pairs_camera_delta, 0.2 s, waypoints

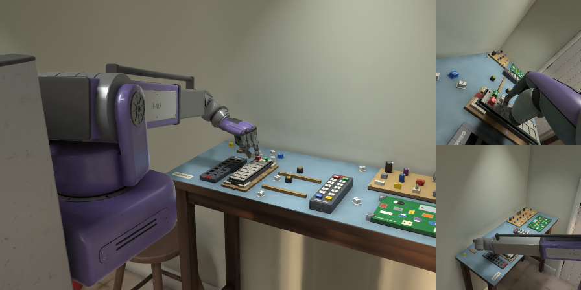R 109 25 1407, 33 93 16, 79 -18 -58, 0, tips 15 36 122, 16 62 122, 7 32 71, -8 28 66, -17 31 57. Base. Camera 559, -3 -94 -34

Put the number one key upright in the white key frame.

position x=+1 y=+7 z=+3 rotation rx=+1.1 ry=+1.0 rz=-1.2 thumb thumb_x=+2 thumb_y=+11 thumb_z=-4 index index_x=+1 index_y=-9 index_z=-2 middle middle_x=+0 middle_y=+0 middle_z=+0 ring ring_x=+0 ring_y=+0 ring_z=-2 little little_x=+0 little_y=+0 little_z=+1 | base forward=+0 left=+0 turn_left=+0.0
